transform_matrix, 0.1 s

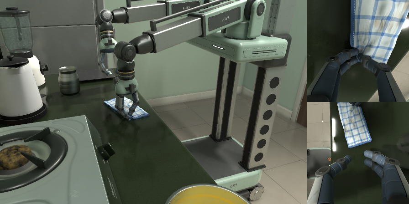R 651 78 118, 0 44 -90, 100 0 0, 28, tips 0 -23 145, 12 22 147, -12 22 147. L 647 325 18, -1 -1 -100, -96 -29 1, 0, tips 0 7 146, 12 -7 147, -12 -7 147. Camera 861 1181 462, -32 -86 -41, -94 35 0
right matrix: 0.001 1.000 0.001 0.651 0.900 -0.001 0.436 0.078 0.436 0.001 -0.900 0.118; gripper: 0.028; thumb: 0.000 -0.023 0.145; index: 0.012 0.022 0.147; middle: -0.012 0.022 0.147
left matrix: 0.291 -0.957 -0.007 0.647 -0.957 -0.291 -0.006 0.325 0.004 0.009 -1.000 0.018; gripper: 0.000; thumb: 0.000 0.007 0.146; index: 0.012 -0.007 0.147; middle: -0.012 -0.007 0.147

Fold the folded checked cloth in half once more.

right matrix: 0.001 1.000 0.001 0.651 0.900 -0.001 0.436 0.078 0.436 0.000 -0.900 0.118; index: 0.012 0.021 0.147
left matrix: 0.291 -0.957 -0.011 0.645 -0.957 -0.290 -0.007 0.324 0.004 0.013 -1.000 0.014; gripper: 0.001; thumb: 0.000 0.002 0.145; index: 0.012 -0.001 0.147; middle: -0.012 -0.001 0.147
